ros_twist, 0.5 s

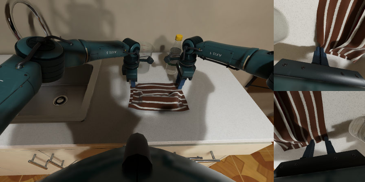R 579 -214 936, -3 2 -100, 100 0 -3, 34. L 581 19 931, 3 -3 -100, -100 1 -3, 2. Base. Head 0 48. Camera 108 0 1404, 67 0 -74, 0 -100 0

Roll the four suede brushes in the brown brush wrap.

right_twist: {linear: {x: 0.003, y: 0.005, z: -0.016}, angular: {x: -0.02, y: -0.02, z: 0.00}}
right_gripper: {position: 0.034}
left_twist: {linear: {x: 0.000, y: 0.000, z: 0.000}, angular: {x: 0.00, y: 0.00, z: 0.00}}
left_gripper: {position: 0.003}
cmd_vel: {linear: {x: 0.000, y: 0.000}, angular: {z: 0.000}}
head: {pan: 0.00, tilt: 0.00}
